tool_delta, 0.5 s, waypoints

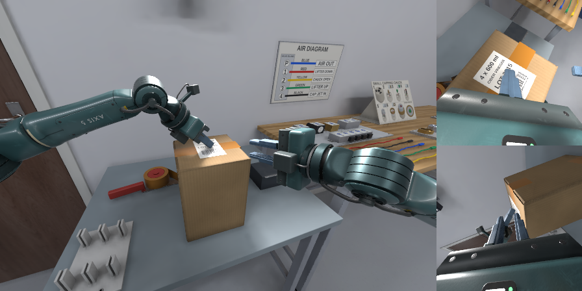R 91 175 337, -60 20 77, 5 97 -22, 22. L -29 201 424, 53 73 43, 62 1 -78, 0. Base. Head 11 26. Camera 486, 0 44 90, 100 0 0

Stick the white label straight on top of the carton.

R583471475501500499538 L488538493499499500500 B500500500
